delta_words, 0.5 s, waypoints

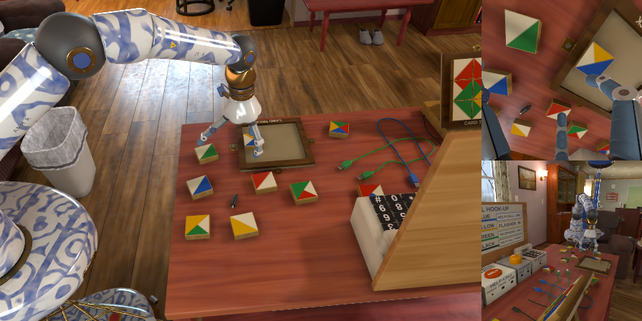R -15 571 660, 0 100 0, 99 0 10, 126, tips 0 -112 126, 44 25 147, -44 26 147. Base. Camera 1426, -3 69 72, 100 4 0

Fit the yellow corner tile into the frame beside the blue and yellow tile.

R left 21 down 9 near 195 ccw 6 close 1t500501500i500500500m500500500 B500500500
